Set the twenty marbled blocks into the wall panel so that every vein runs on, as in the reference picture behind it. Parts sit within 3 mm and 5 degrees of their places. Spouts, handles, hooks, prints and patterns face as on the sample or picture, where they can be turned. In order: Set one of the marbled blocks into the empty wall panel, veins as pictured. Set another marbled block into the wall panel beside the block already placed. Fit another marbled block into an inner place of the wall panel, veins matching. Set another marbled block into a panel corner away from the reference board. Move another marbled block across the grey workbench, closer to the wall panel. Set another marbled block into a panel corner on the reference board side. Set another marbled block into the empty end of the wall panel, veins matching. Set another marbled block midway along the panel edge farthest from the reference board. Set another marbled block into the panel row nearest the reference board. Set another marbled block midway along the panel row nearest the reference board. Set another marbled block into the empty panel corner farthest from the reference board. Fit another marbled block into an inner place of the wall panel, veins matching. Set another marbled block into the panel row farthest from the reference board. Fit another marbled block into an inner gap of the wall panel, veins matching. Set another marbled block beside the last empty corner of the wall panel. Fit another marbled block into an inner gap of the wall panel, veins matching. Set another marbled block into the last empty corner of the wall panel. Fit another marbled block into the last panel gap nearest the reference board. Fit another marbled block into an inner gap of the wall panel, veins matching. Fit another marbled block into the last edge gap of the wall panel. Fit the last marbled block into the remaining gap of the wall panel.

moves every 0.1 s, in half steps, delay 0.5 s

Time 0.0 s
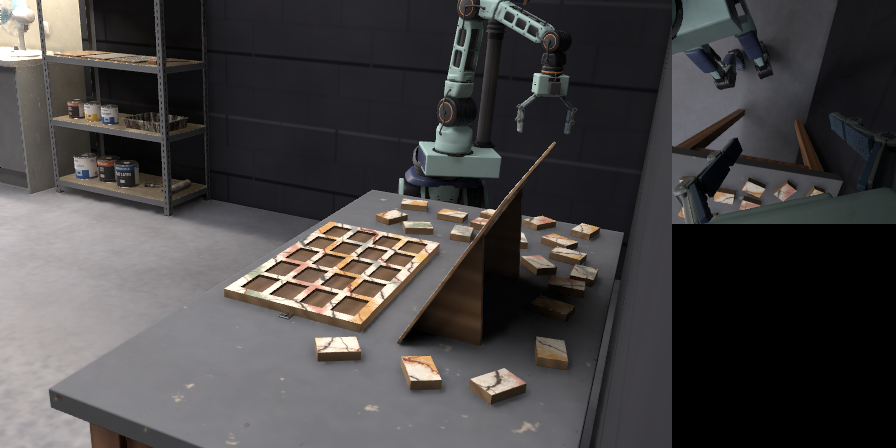C519 R670596769500600500600500501138e619505837

hold
R500496500
R500484500e500484500
R500468500e500466500
R500456500e500456500
R500448500e498456502
R500450500e498458502
R500456500e500458500
R500460500e500460500
R500460500e500460500
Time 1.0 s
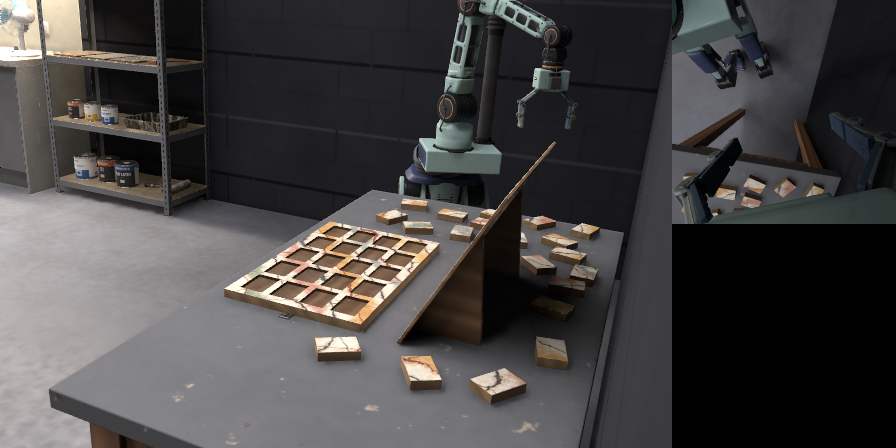C519 R670593769500600500600500501138e619502837

R500460500e500460500
R500460500e500460500
R500462500e500460500
R500466500e502460498
R500478500e501464496
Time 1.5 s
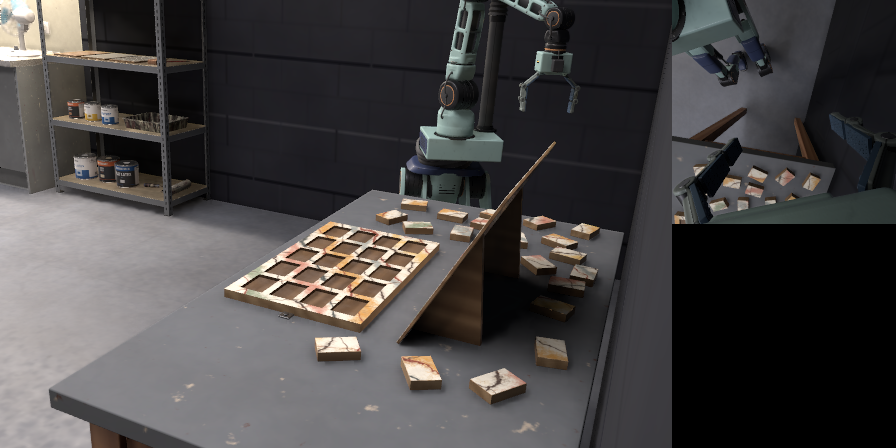C519 R670579769500600500600500501138e618490837

hold
hold
hold
hold
hold
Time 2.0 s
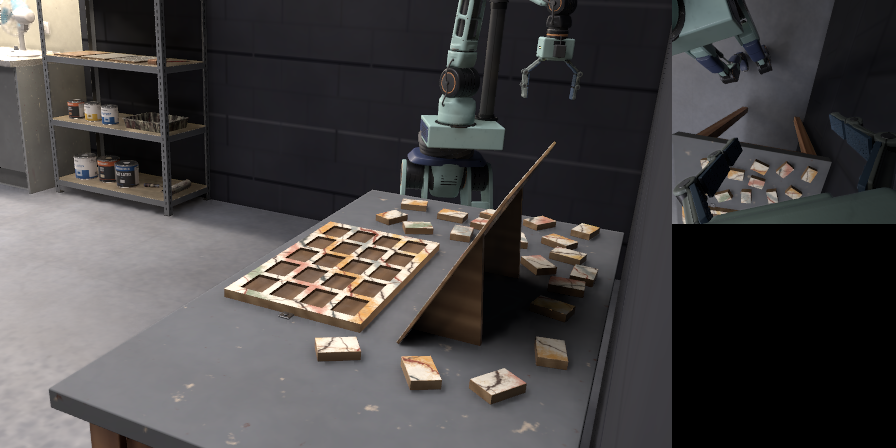C519 R670569769500600500600500501138e619479837

R495500497
R487502492
R464510478
R439518461498498500500
R412524445496494501500
R394526434492488501500
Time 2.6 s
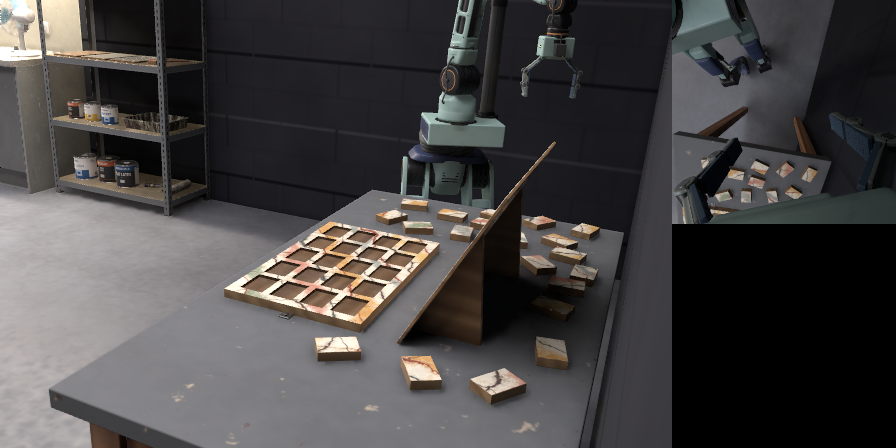C519 R670568769500600500600500501138e619477837

R381524430488478500500
R377520429484470499500
R373512432480466499500
R376506433477464498500
R374500434475462496500
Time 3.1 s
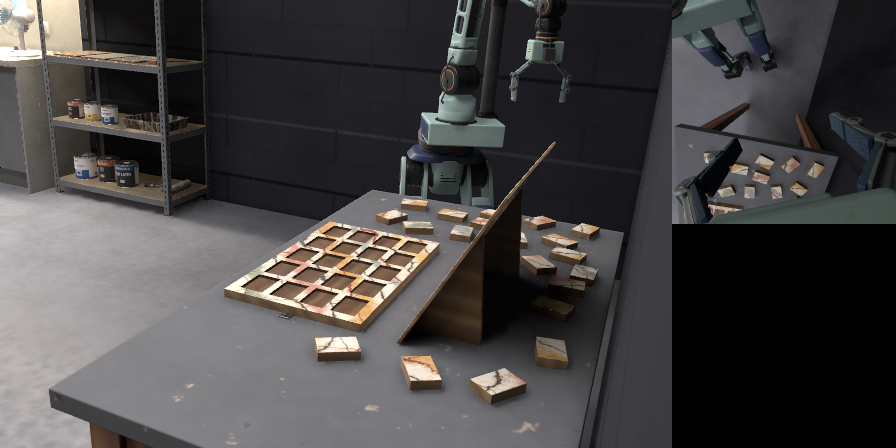C519 R660571763500600499600500503138e618477836

R374500436477462496500
R372500438479462493500
R373500440479462493500
R371498442478462491500
R371496444480462489500
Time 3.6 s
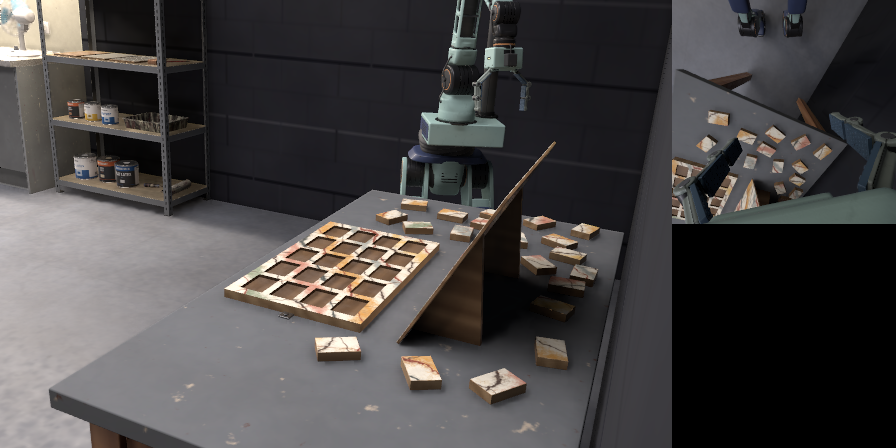C519 R625577742505599485595500530138e614477835

R371490444482462487500
R374482446484462486500e423554399
R376474449484464486500e408568406
R383472452485466484500e393584416
R400474460488472486500
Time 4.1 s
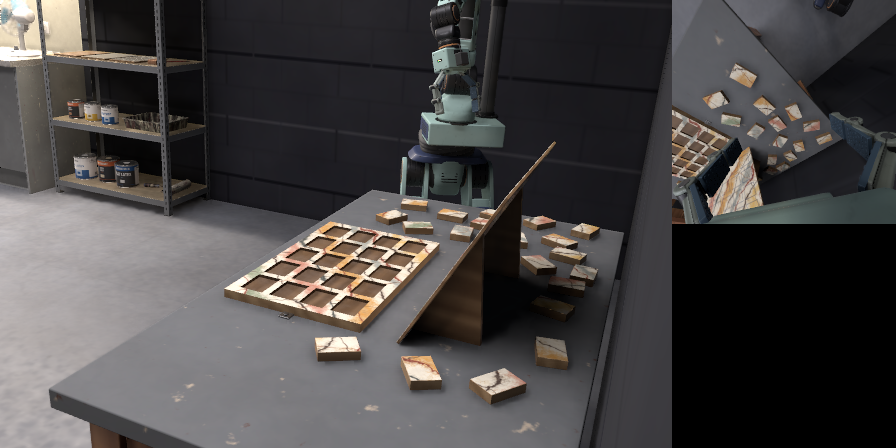C519 R591576725521593470579502562138e609480821

R422478468490478489500
R454484481493484493500
R478492491497492496500
R495496495
hold
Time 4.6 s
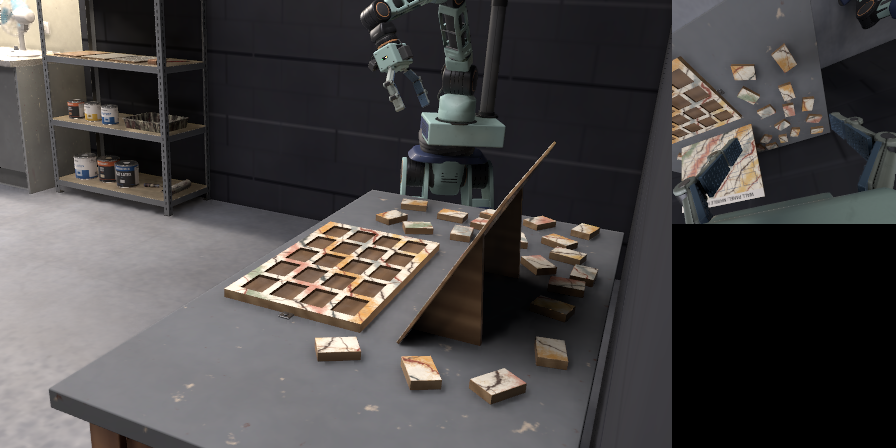C519 R557570711544584469553503584138e586497794

hold
hold
hold
hold
B504502498
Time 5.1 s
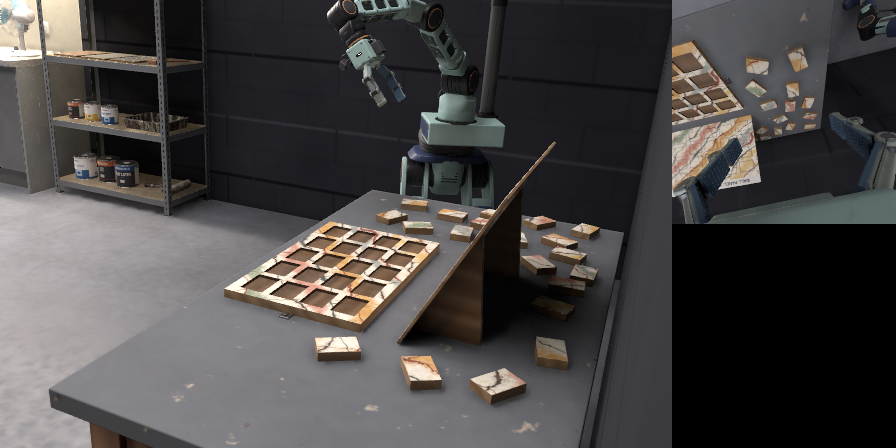C519 R544567706553580472542504591138e570512787

B512505494
B522508490
B531512485
B538515481
B545517478
B552519476
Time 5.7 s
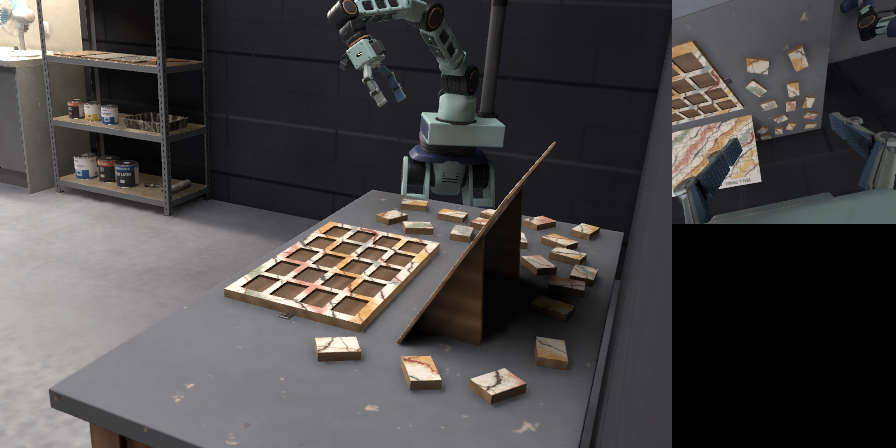C519 R544567706553580471543504590138e570511787

B558521473
B561523471
B563524469
B564523469
B565523469
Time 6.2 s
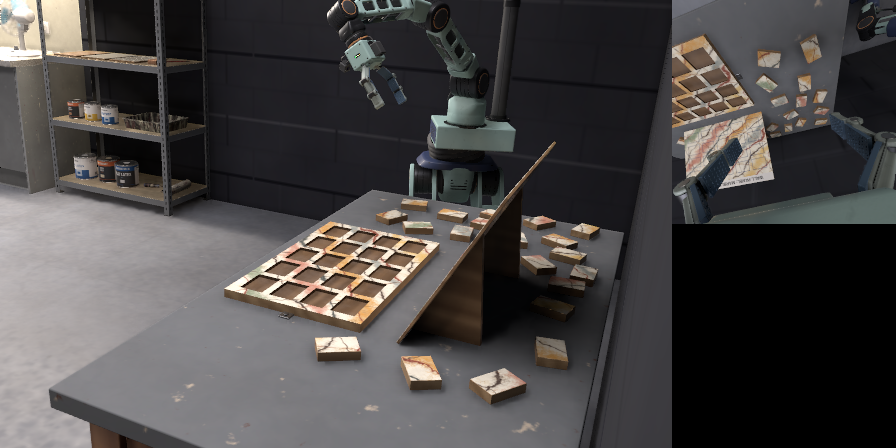C519 R542567693551580468548504588138e573511772

B562523470
B559522471
B553520474
B548518477
B542516480
